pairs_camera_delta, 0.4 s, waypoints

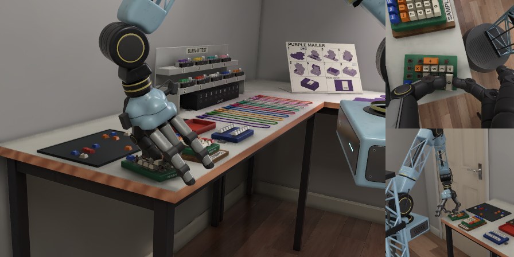R -65 72 963, 25 85 46, 71 16 -68, 11, tips 0 -19 157, 30 110 168, 0 15 160, -30 110 168. Camera 340, 4 -97 -24

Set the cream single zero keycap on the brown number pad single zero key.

position x=+1 y=+7 z=+1 rotation rx=-0.3 ry=+0.3 rz=-0.2 grip=-11 thumb thumb_x=+0 thumb_y=+1 thumb_z=-1 index index_x=+0 index_y=+0 index_z=+0 middle middle_x=+0 middle_y=-3 middle_z=-1 ring ring_x=+0 ring_y=+0 ring_z=+0
